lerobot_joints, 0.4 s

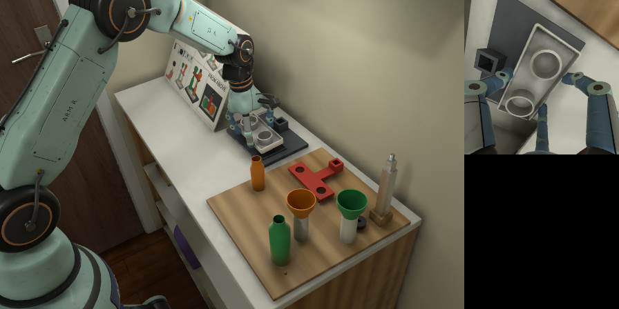R joints -19 34 89 -10 45 -153, 521 167 49, 8 -5 -100, -100 3 -8, 79, tips 0 -57 146, 36 23 146, -36 23 146. Torso joints 213. Base. Camera 115 -603 714, 31 70 -65, 87 -48 -11
{"j1.pos": -18.9, "j2.pos": 33.6, "j3.pos": 88.9, "j4.pos": -10.3, "j5.pos": 44.8, "j6.pos": -152.8, "grip.pos": 56, "thumb_x.pos": 0.0, "thumb_y.pos": -57.5, "thumb_z.pos": 146.2, "index_x.pos": 36.3, "index_y.pos": 23.2, "index_z.pos": 146.2, "middle_x.pos": -35.7, "middle_y.pos": 23.0, "middle_z.pos": 145.7, "t1.pos": 212.7, "forward.pos": 0.0, "left.pos": 0.0, "turn_left.pos": 0.0}

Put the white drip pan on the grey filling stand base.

{"j1.pos": -19.1, "j2.pos": 33.3, "j3.pos": 89.9, "j4.pos": -10.7, "j5.pos": 43.0, "j6.pos": -154.5, "grip.pos": 45, "thumb_x.pos": 0.0, "thumb_y.pos": -41.0, "thumb_z.pos": 145.5, "index_x.pos": 33.4, "index_y.pos": 11.9, "index_z.pos": 144.6, "middle_x.pos": -35.7, "middle_y.pos": 12.0, "middle_z.pos": 144.7, "t1.pos": 212.7, "forward.pos": 0.0, "left.pos": 0.0, "turn_left.pos": 0.0}
